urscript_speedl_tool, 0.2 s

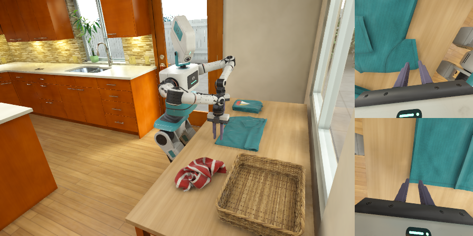R 209 728 1229, 0 100 0, 89 0 -45, 32. L 287 728 1576, 0 100 0, -100 0 -7, 30. Base. Camera 1558, -3 42 91, 100 8 0

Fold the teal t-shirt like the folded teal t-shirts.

speedl(in_tool([0.002, -0.003, 0.004, 0.00, 0.00, 0.00]), a=5) # right
rq_move(192) # right
speedl(in_tool([-0.003, 0.003, 0.004, -0.02, 0.02, -0.04]), a=5) # left
rq_move(195) # left
set_base([0.000, 0.000, 0.00])
